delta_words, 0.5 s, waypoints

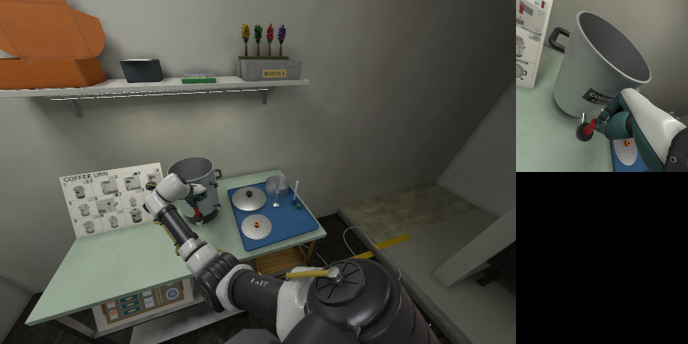R -267 546 529, -2 100 3, 14 -2 99, 0, tips 14 39 125, 17 50 125, 6 43 72, -10 40 64, -22 39 58. Base. Head -46 35. Camera 748, 1 58 82, 100 -1 0

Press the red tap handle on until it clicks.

R down 21 near 1 tipnear 1 open 1t502507498i501497499m500500499r500501498l501500499 B500500500 E501500
